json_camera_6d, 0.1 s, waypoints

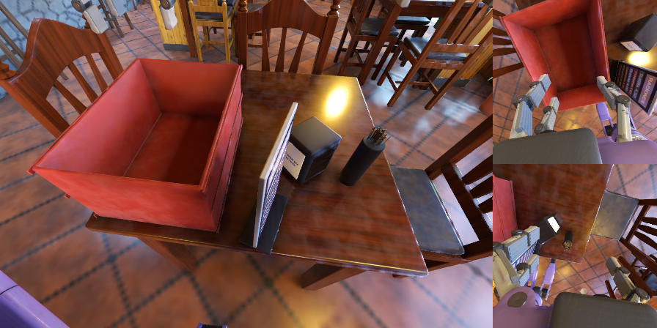R 316 -262 326, 0 61 80, 99 11 -8, 128. L -162 -223 297, 1 53 85, 98 15 -11, 88. Camera 1236, 0 -60 -80
{"right": {"position": [0.316, -0.262, 0.326], "rotation": [0.135, -0.788, 0.600, 0.991, 0.108, -0.081], "gripper": 0.128}, "left": {"position": [-0.162, -0.223, 0.297], "rotation": [0.188, -0.836, 0.516, 0.982, 0.153, -0.110], "gripper": 0.088}}

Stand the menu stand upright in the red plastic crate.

{"right": {"position": [0.316, -0.262, 0.326], "rotation": [0.135, -0.789, 0.599, 0.991, 0.108, -0.081], "gripper": 0.128}, "left": {"position": [-0.120, -0.190, 0.282], "rotation": [0.236, -0.859, 0.455, 0.971, 0.191, -0.144], "gripper": 0.060}}
